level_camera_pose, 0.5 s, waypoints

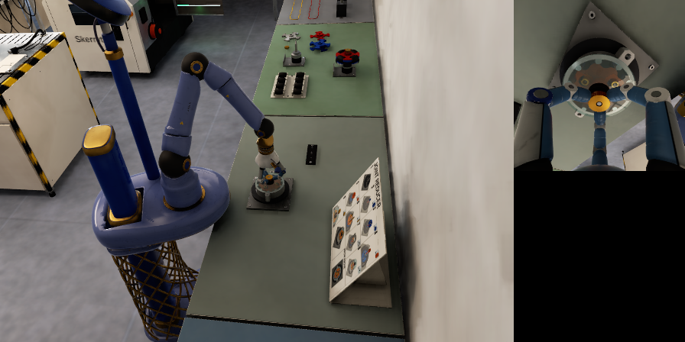R -60 1169 1319, 0 100 1, -100 0 7, 25, tips 0 -21 131, 18 10 133, -17 11 133. Base. Camera 1249, -6 65 76, 100 9 0
R485792580500600501400500507025t500500500i500500500m500500500 B500500500

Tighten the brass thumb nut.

R485792580499600501424500435037t500493500i506504499m493504500
